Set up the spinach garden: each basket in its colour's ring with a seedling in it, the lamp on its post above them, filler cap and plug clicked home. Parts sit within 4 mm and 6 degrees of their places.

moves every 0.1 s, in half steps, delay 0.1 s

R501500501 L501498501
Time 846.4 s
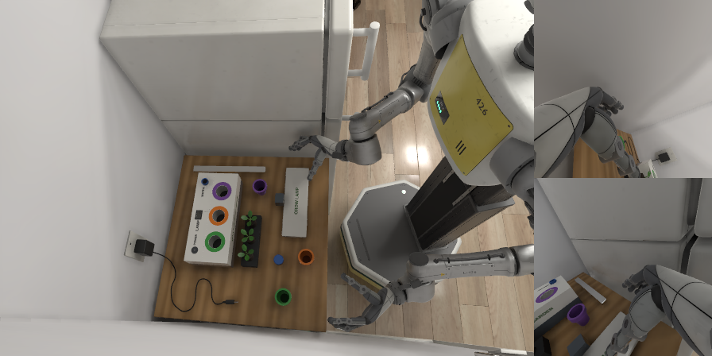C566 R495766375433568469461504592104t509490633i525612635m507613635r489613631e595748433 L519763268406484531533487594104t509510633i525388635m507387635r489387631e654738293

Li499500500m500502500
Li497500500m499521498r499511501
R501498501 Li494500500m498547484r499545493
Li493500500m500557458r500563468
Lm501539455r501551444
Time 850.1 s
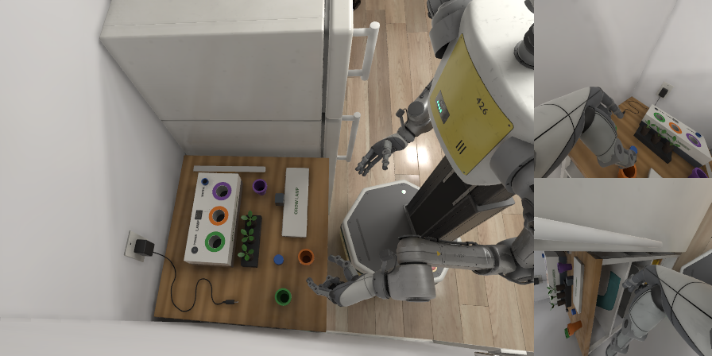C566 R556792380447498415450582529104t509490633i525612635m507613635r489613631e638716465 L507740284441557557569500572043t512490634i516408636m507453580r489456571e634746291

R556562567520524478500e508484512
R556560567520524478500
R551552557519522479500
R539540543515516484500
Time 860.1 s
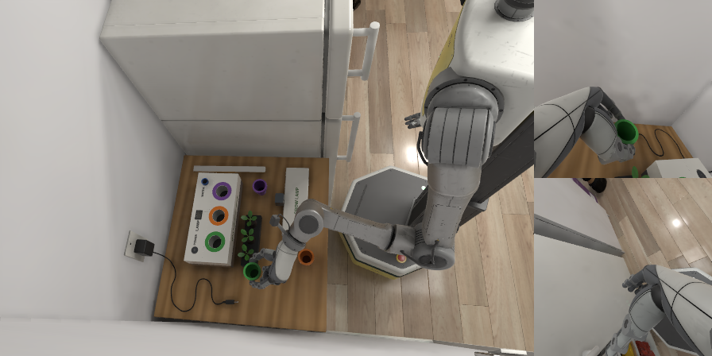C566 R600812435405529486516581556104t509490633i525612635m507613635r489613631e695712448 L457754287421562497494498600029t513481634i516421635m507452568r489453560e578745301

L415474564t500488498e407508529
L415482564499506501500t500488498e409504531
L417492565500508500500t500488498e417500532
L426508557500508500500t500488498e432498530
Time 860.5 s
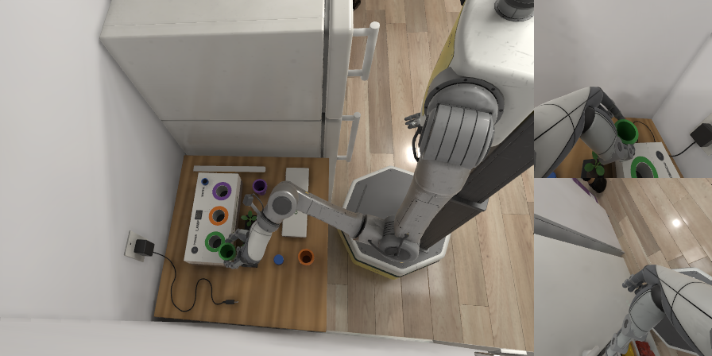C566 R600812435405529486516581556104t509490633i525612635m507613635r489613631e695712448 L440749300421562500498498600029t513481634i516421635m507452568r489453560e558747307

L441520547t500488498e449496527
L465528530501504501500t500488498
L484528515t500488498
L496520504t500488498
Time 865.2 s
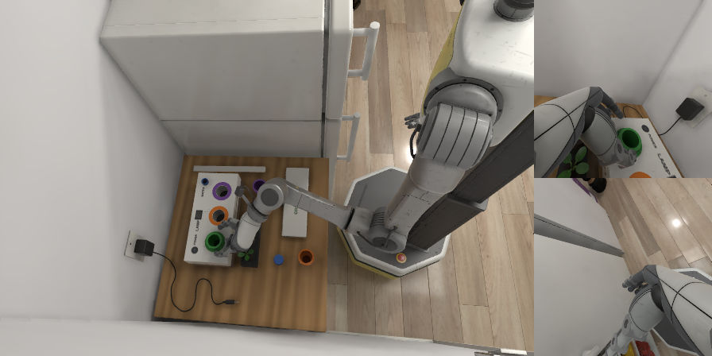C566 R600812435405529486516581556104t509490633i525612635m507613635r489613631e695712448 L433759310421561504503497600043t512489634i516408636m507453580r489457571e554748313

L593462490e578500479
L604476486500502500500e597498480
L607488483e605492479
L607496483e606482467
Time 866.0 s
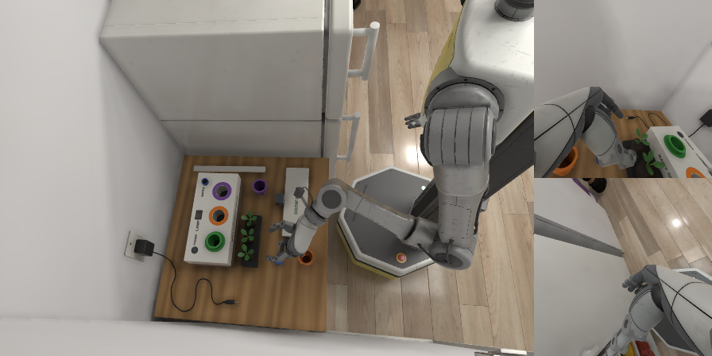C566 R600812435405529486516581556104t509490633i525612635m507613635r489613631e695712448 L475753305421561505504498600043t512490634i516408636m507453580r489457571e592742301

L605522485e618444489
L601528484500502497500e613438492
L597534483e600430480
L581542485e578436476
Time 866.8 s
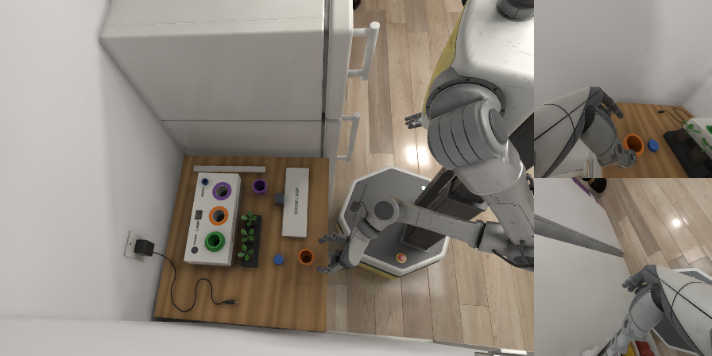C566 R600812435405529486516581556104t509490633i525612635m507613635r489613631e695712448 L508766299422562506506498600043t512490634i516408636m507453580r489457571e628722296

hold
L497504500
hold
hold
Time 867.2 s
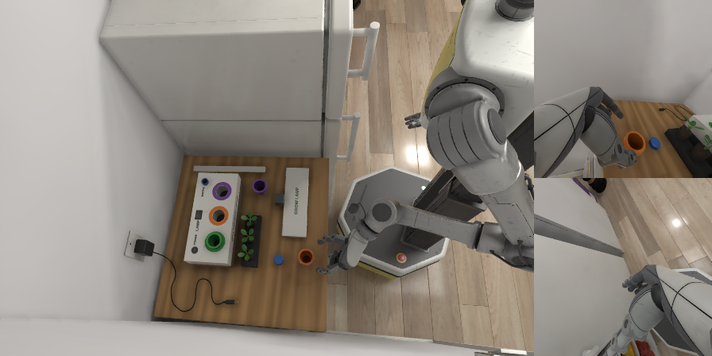C566 R600812435405529486516581556104t509490633i525612635m507613635r489613631e695712448 L507769299423563506506498600043t512490634i516408636m507453580r489457571e628722295

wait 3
L496500502
L493502502
hold
hold
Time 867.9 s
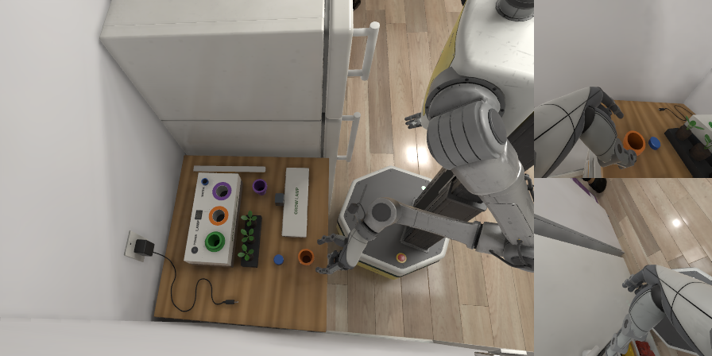C566 R600812435405529486516581556104t509490633i525612635m507613635r489613631e695712448 L507769299423563506506498600043t512490634i516408636m507453580r489457571e627723296

hold
L485516502
L472532504
L462542506e462530506
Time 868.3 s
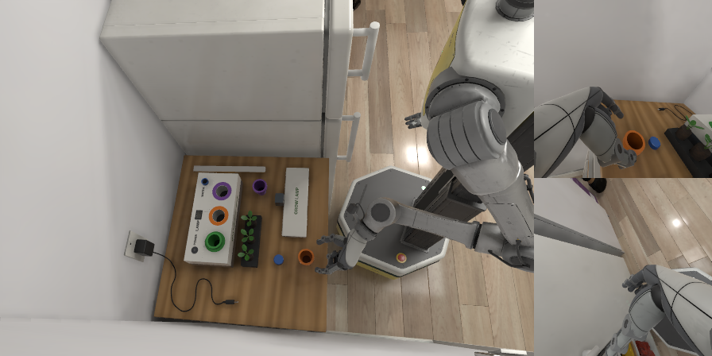C566 R600812435405529486516581556104t509490633i525612635m507613635r489613631e695712448 L506770299423563506506498600043t512490634i516408636m507453580r489457571e626724296

L462542503500498500500i500501500e459530503
L468534503t500499500i500502500
L476526503t500494500i500506500m500500498r500499498
L487514502t500498500i500501500m500499500r500499500
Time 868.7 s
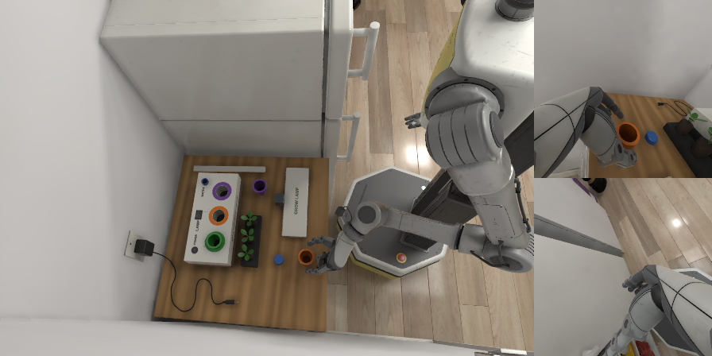C566 R600812435405529486516581556104t509490633i525612635m507613635r489613631e695712448 L499778300422563506506498600043t512490634i516409636m507453580r489457571e619730297

Lt500497500i500503500m500499500
Lt500502500i500498500m500500501r500500501
Lt500501500i500502500
Lt500497500i500505500
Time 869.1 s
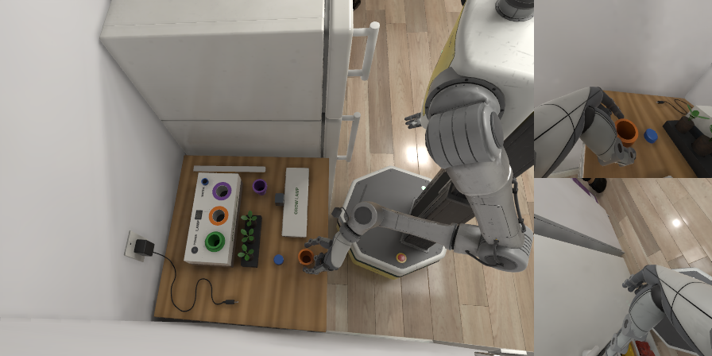C566 R600812435405529486516581556104t509490633i525612635m507613635r489613631e695712448 L497780300422563506506498600039t512487634i516412636m507453580r489456571e617731298

Lt501493500i500509500
Lt502490500i500505500
Lt501492500i500505500
Lt499501500i500505499
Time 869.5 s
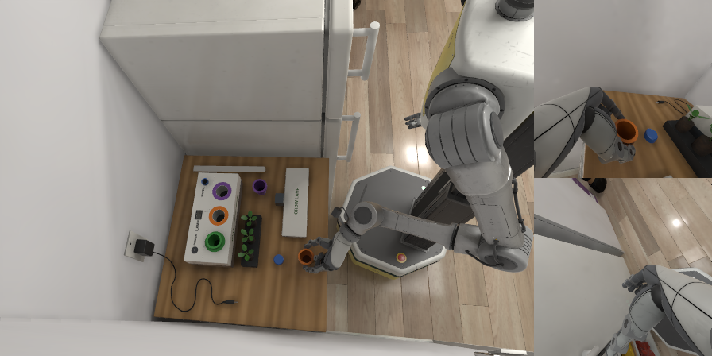C566 R600812435405529486516581556104t509490633i525612635m507613635r489613631e695712448 L497780300422563506506498600030t513481634i516418636m507453580r489456571e617731298

L497500500t499498499i501510498m500500497r500500498
Lt500493499i502513498r500500497
Lt500490499i501509499m500500496r500500497
Lt501487499i501510499m500500497r500500497
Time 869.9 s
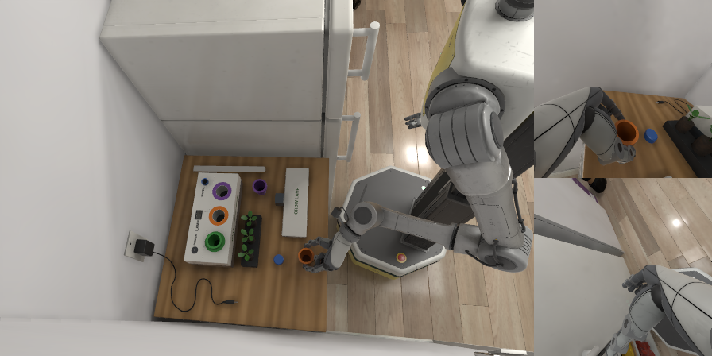C566 R600812435405529486516581556104t509490633i525612635m507613635r489613631e695712448 L497780300422563506506498600030t513484634i517422635m507453577r489456569e617731298

Lt501486498m500500497r500500497
Lt501487498i501512498m500500497r500500497
Lt501488498m500500497r500499497
L499496501t501489499m500500497r500499497
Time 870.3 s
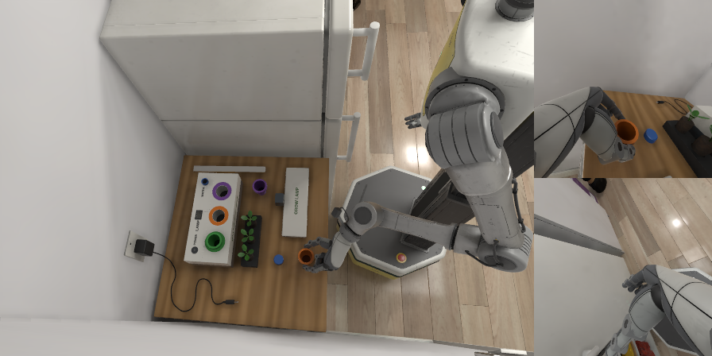C566 R600812435405529486516581556104t509490633i525612635m507613635r489613631e695712448 L497780300422563506506498600029t513482634i517421636m507453573r489456565e617731297

L499478501t501488499m500500497r500499497
L494456503t501488499m500500497r500499497
L476432511t501488498m500499497e485504492
L453416522500502500500t501488498r500499499e460520493
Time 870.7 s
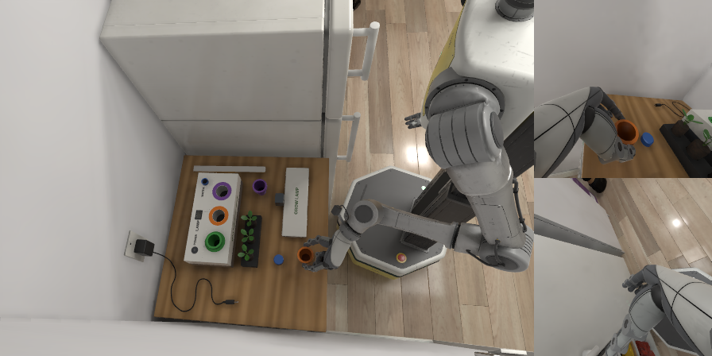C566 R600812435405529486516581556104t509490633i525612635m507613635r489613631e695712448 L497774300423563506506498600029t513482634i517421636m507453569r489454561e618731298

L427420533e429538503
L411434541500502500500e406550517
L402446546500502500500e389552524
L399454546e382548528
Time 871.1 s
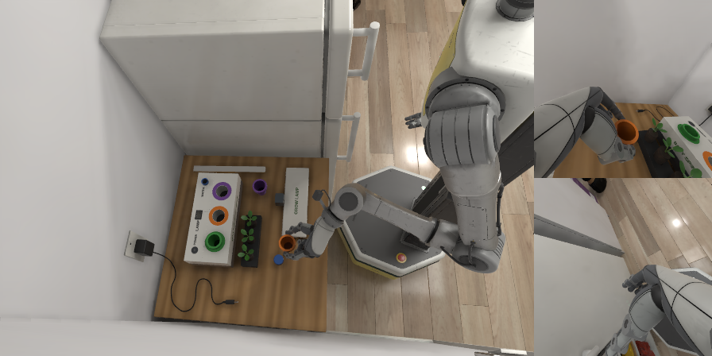C566 R600812435405529486516581556104t509490633i525612635m507613635r489613631e695712448 L481759307423563507507497600030t513482634i517421636m507452568r489454561e604737298

L398460547500502500500e376542533
L396464549e376532536
L396470549500502500500e379524538
L395478548500504500500e383514540
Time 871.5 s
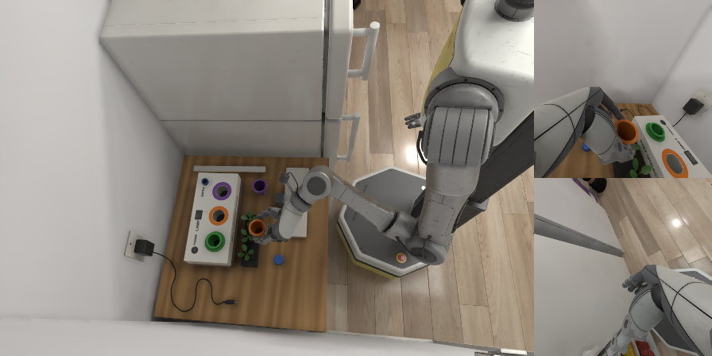C566 R600812435405529486516581556104t509490633i525612635m507613635r489613631e695712448 L460750317423563508508497600030t513482634i517421636m507452568r489454561e579746304

L393486549e386506540
L396494549e394498539
L409506544500502500500e413494537
L424518536e435494530
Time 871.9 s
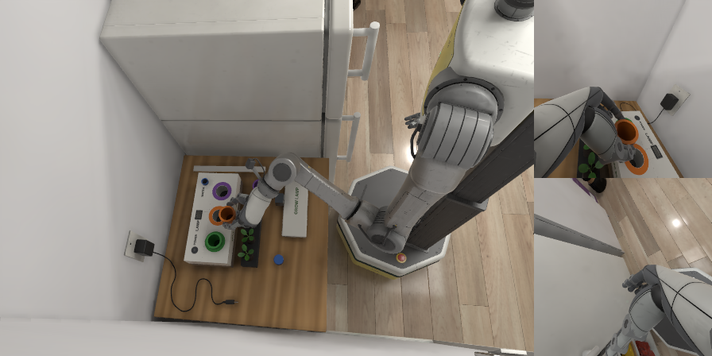C566 R600812435405529486516581556104t509490633i525612635m507613635r489613631e695712448 L438748327423563509510497599030t513482634i517421636m507452568r489454561e555748313

L452526524500502500500
L476528511
L493522505
L501512501
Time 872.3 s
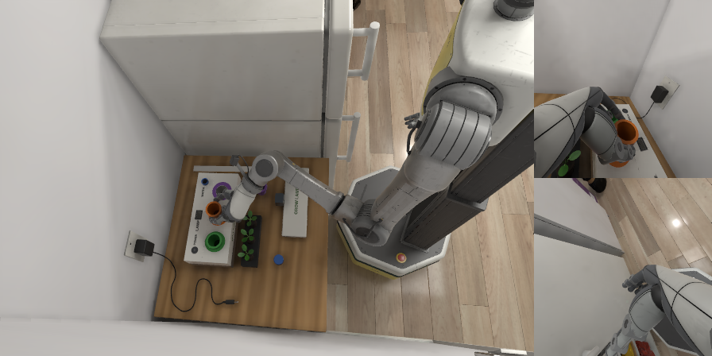C566 R600812436405529486516581556104t509490633i525612635m507613635r489613631e695712448 L428754332423563510511498599030t513482634i517421636m507452568r489454561e545747317

hold
hold
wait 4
L504498498
hold
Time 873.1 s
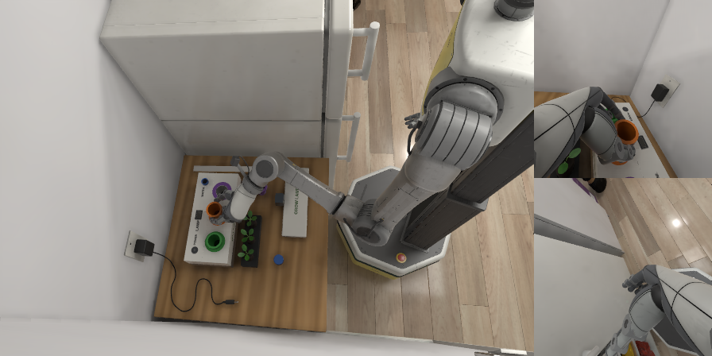C566 R600812436405529486516581556104t509490633i525612635m507613635r489613631e695712448 L428755332423563510511498599030t513482634i517421636m507452568r489454561e545747318

hold
L503498500
hold
L500502500
L500514500500500503500
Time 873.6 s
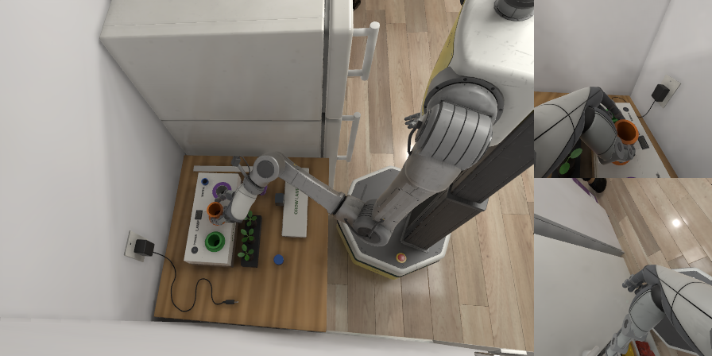C566 R600812436405529486516581556104t509490633i525612635m507613635r489613631e695712448 L429755332423563510511498599030t513482634i517421636m507452568r489454561e546747318

L500528500
L500538500
L500538500501502501500e507502493
L500532500e505500491
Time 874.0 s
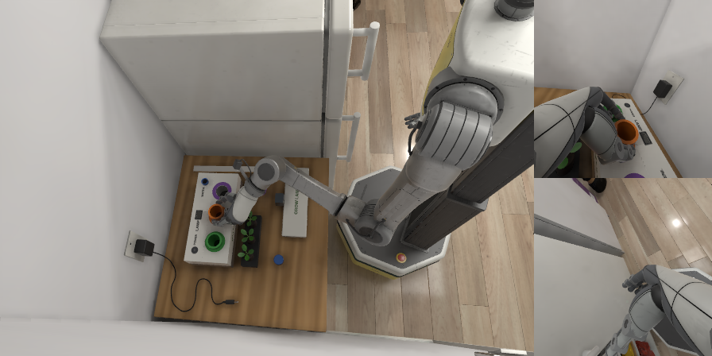C566 R600812436405529486516581556104t509490633i525612635m507613635r489613631e695712448 L428761332422562510511498599030t513482634i517421636m507452568r489454561e547747318

L501524499e504500496
L501518499
L503512500t501493499i500507499
Lt500499500i500501500
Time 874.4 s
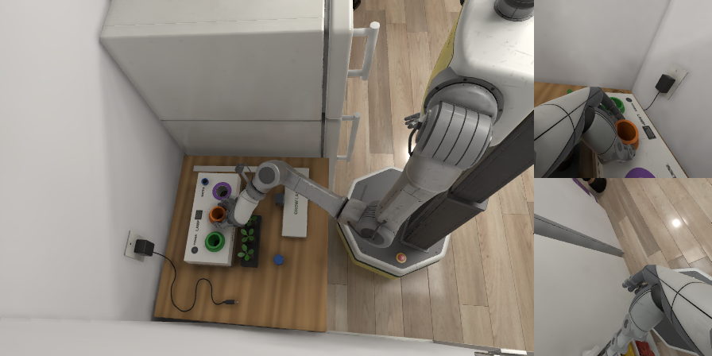C566 R600812436405529486516581556104t509490633i525612635m507613635r489613631e695712448 L428766332422562511512497599030t513482634i517421636m507452568r489454561e548747317

Lt500501500i500499500
hold
Lt500501500i500499500
Lt500501500
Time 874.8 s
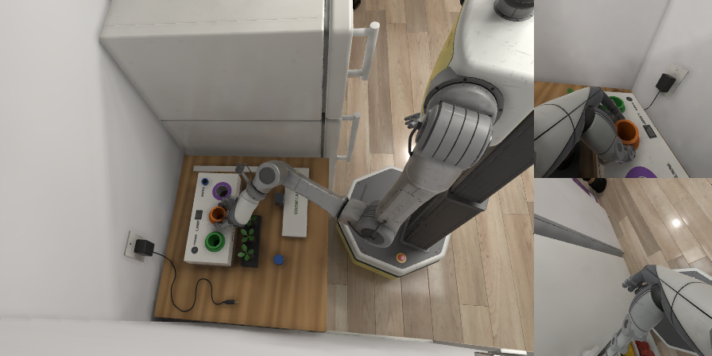C566 R600812436405529486516581556104t509490633i525612635m507613635r489613631e695712448 L428766332422562511512497599032t513484634i516419636m507452568r489454561e549747317

Lt499504500i500496500
Lt499506500i500492500m500501505r500502504
Lt499504500m500501506r500501506
Lt500501500m500500506r500501506
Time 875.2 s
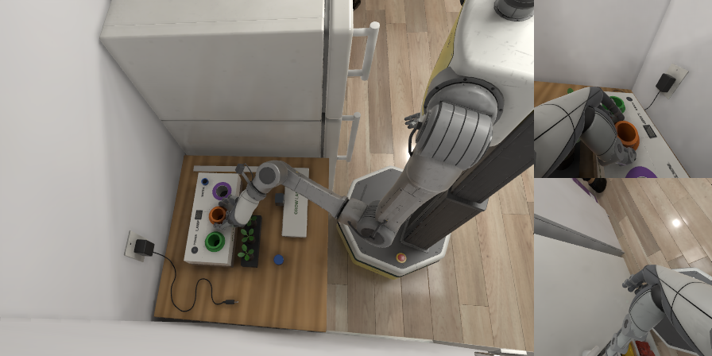C566 R600812436405529486516581556104t509490633i525612635m507613635r489613631e695712448 L428766332422562511512497599040t512488634i516413636m507453571r489455563e549747317

Lt500499500m500500507r500501506
Lm500500506
Lt500499500r500501503
Lm500500502
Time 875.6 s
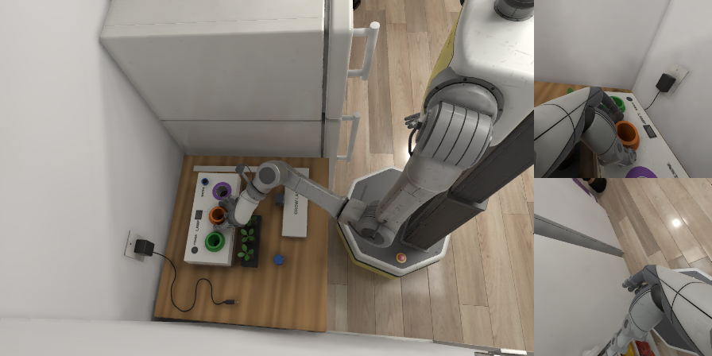C566 R600812436405529486516581556104t509490633i525612635m507613635r489613631e695712448 L428766332422562511512497599040t512488634i516411636m507453579r489456570e549747317

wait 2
L513484498
L525466496t500502500i500497500
L541448497
L555442502499504501500e536504484
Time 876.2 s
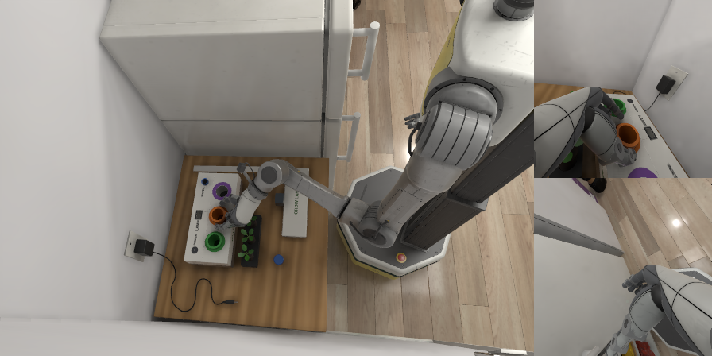C566 R600812436405529486516581556104t509490633i525612635m507613635r489613631e695712448 L431763331422562511512497599040t512488634i516410636m507453580r489457571e551748316

L576456515499512501500e558504475
L591476528500518500500e577502472
L597496542500522500500e588498474
L594512551500524500500e589494476
